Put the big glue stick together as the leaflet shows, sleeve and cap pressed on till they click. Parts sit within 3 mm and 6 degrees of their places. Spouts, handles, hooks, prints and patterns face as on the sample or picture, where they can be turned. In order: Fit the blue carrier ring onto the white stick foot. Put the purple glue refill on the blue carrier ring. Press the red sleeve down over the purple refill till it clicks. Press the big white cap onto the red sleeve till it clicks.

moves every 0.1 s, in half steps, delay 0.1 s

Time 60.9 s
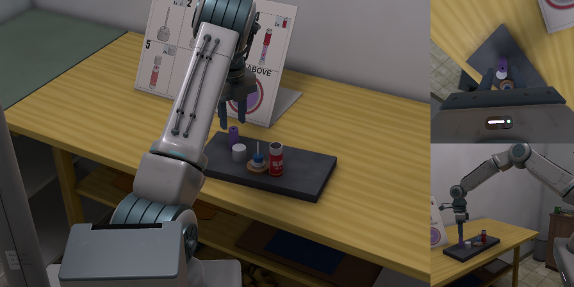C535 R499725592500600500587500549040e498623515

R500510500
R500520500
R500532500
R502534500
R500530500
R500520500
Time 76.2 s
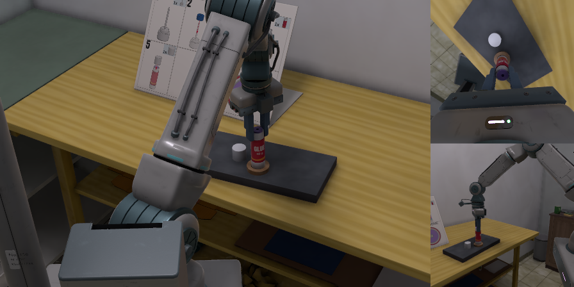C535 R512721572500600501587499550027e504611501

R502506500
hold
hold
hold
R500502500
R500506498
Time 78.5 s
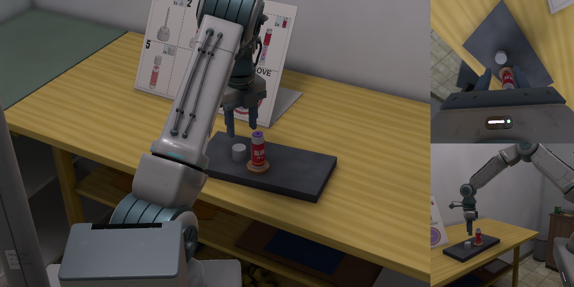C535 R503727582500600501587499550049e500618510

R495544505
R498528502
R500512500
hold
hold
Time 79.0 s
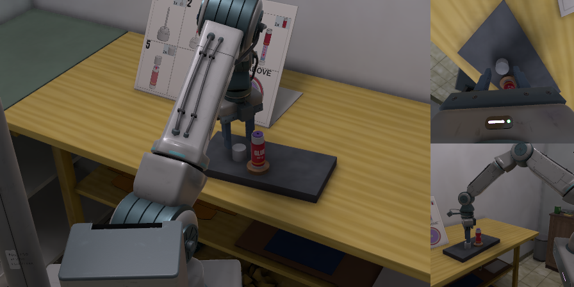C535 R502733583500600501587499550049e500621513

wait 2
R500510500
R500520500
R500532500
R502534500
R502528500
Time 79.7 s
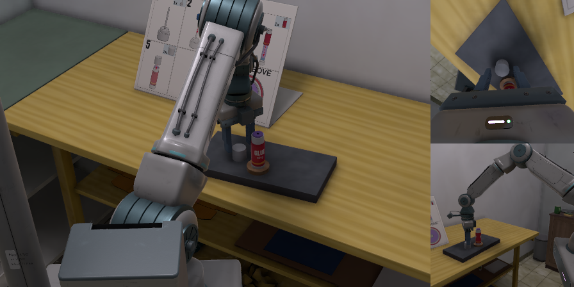C535 R502738583500600501587499550049e501624515

R500520500
hold
hold
R500500500
R500500500500500500476
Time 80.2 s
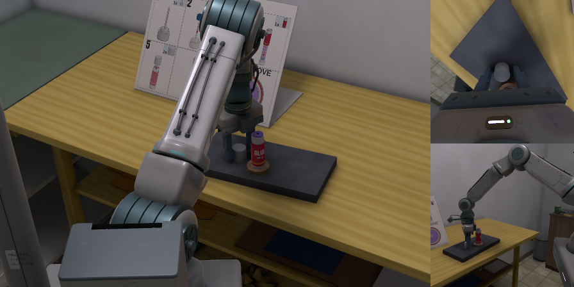C535 R502741583500600501587499550049e501626516

hold
hold
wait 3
R500486500500500500490
R500470500
R500440500
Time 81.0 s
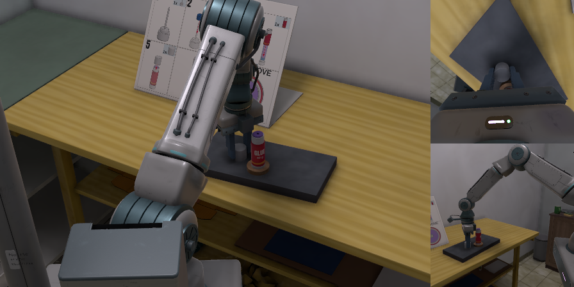C535 R502740583500600501587499550033e500624515

R500420498
R505404495
R510406487
R524420473e508454453
R538440457e517458450
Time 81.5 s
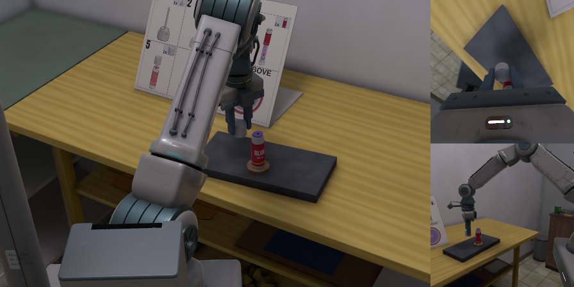C535 R503719582500600501587499550033e500613505

R545468450
R540490455
R526506469
R516510484
R507510493
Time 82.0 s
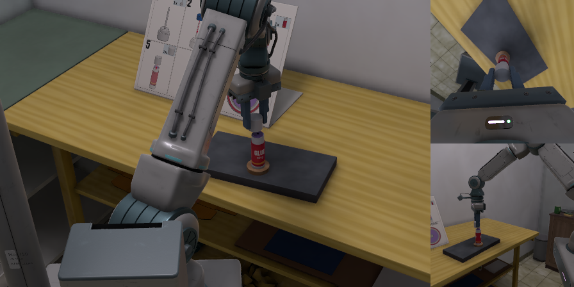C535 R512714572500600501587499550033e503608498

hold
hold
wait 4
R500504500
R500510500
R500514500
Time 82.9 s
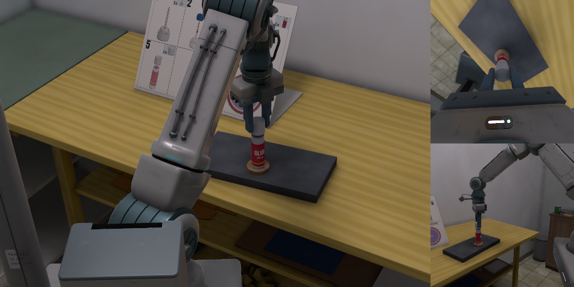C535 R513715571500600501587499550033e504608498

R500514500
R500514500
R500512500
hold
hold
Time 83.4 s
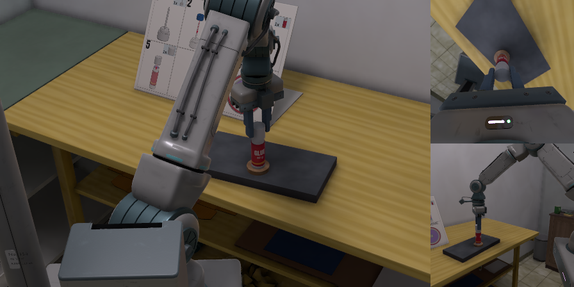C535 R513719571500600501587499550033e504609499

hold
hold
R500508500
R500518500
R500524500
R500526500
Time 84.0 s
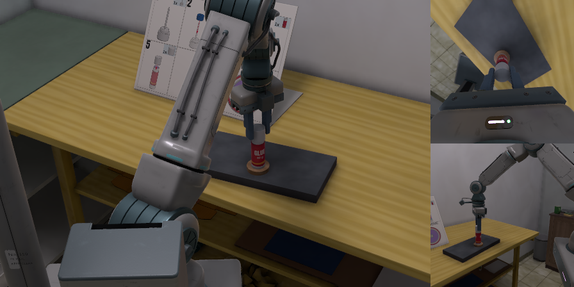C535 R513721571500600501587499550033e504610500

R500528500
R500534500
R500536500
R500536498498500500500
hold
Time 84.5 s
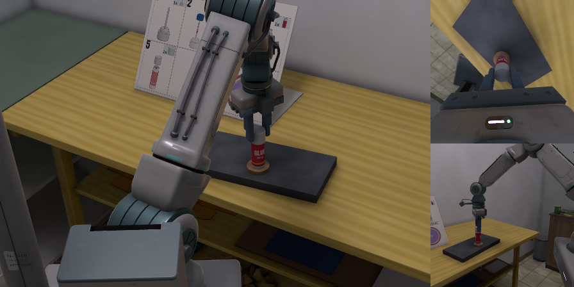C535 R513722571501600502587498550033e504611501

hold
hold
R500516498
R500506498
R500496498
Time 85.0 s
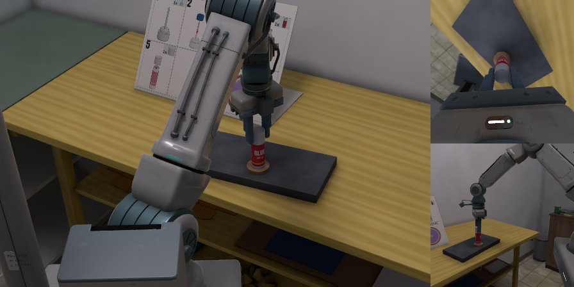C535 R513723571501600502587499550033e504611501

R500490498
R500488500
hold
hold
hold
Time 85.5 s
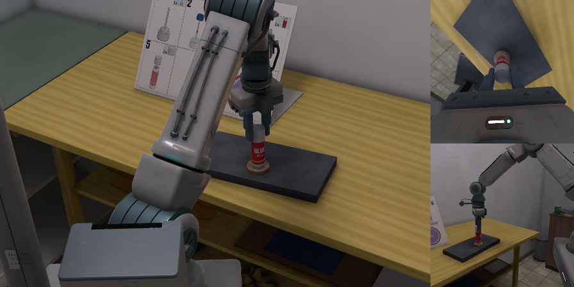C535 R513721571501600501587499550033e504610500

hold
R500502500
R500506500
R500508498
R502508498500500500532
hold
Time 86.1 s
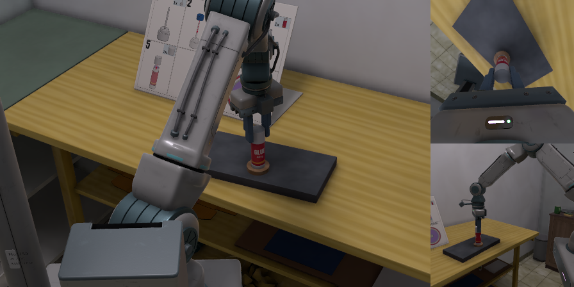C535 R513722571501600501587499550033e504611501

hold
R500500500
hold
hold
hold
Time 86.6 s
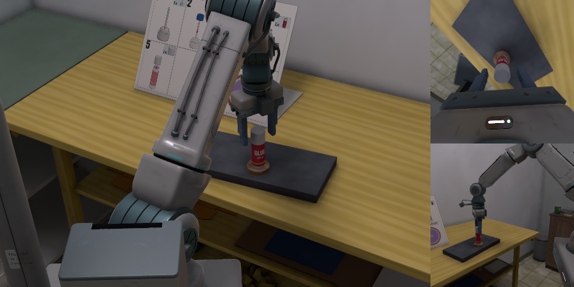C535 R513722571501600501587499550065e504611501

hold
R500486500
R500470500
R500442500
R500424500
R500420500
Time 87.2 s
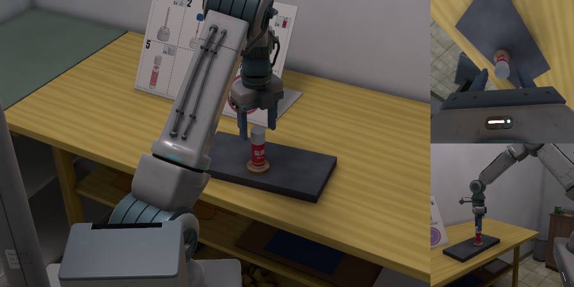C535 R513715571501600501587499550065e502607497

R500432500
R500454500
R500470500
R500486500
hold
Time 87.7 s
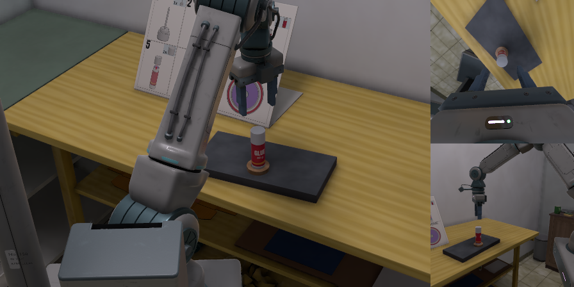C535 R513701571501600501587499550065e500603493

hold
hold
hold
hold
hold
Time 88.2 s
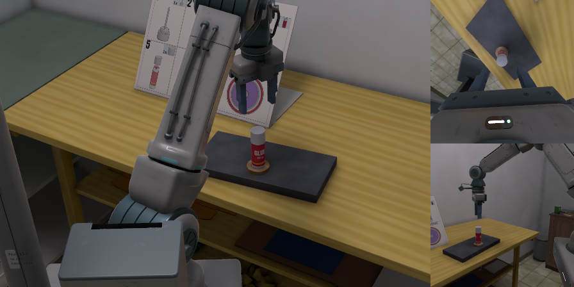C535 R513701571501600501587499550065e500603493

hold
hold
hold
hold
hold
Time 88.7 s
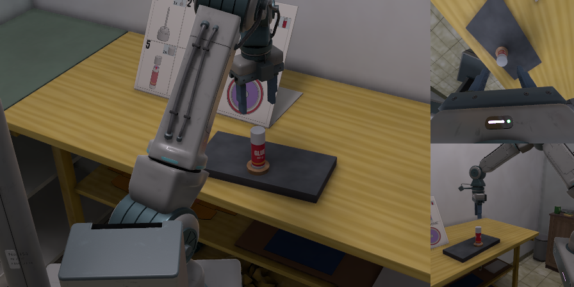C535 R513701571501600501587499550065e500603493

done
